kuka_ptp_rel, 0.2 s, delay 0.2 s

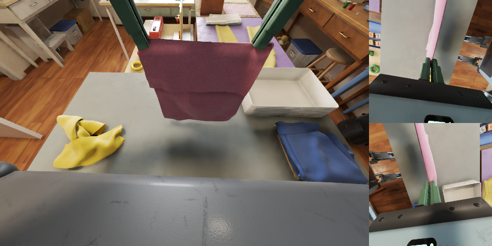R joints 150 38 -84 101 -58 96 -21, 451 -128 313, 0 21 -98, 100 2 0, 3. L joints 143 33 -76 100 118 -97 167, 448 91 311, 0 -24 -97, -100 -2 0, 5. Torso joints 343. Base. Camera 202 2 428, 51 2 -86, 4 -100 0

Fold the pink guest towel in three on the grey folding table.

R: GRIP(0.0)
L: GRIP(5.8)
